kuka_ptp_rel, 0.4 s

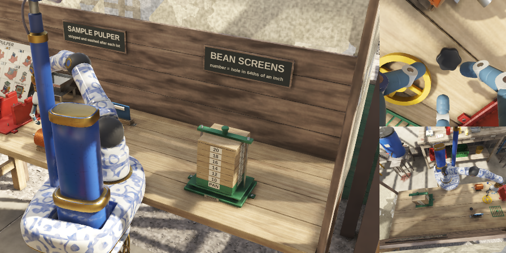R joints -40 59 26 60 -24 67 -23, 423 483 874, -1 0 -100, 4 100 0, 49, tips 0 -32 147, 29 16 146, -28 17 147. Torso joints 519. Base. Camera -1232 -605 1859, 86 21 -47, 25 -97 3

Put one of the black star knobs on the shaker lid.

PTP_REL {A1 -1.28, A2 1.78, A3 -1.55, A4 2.52, A5 0.01, A6 -4.83, A7 5.20}
GRIP(49.2)
